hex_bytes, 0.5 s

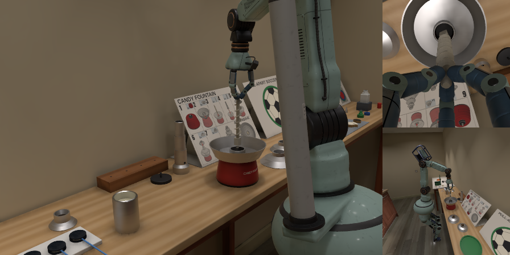R 156 253 1292, -3 100 1, -100 -3 7, 5, tips 0 -10 145, 8 5 146, -9 6 146. Base. Camera 1369, -1 27 96, 100 3 0

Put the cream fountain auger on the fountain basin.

7FA7F5923800800800BAE800800800800800800800800800800800800
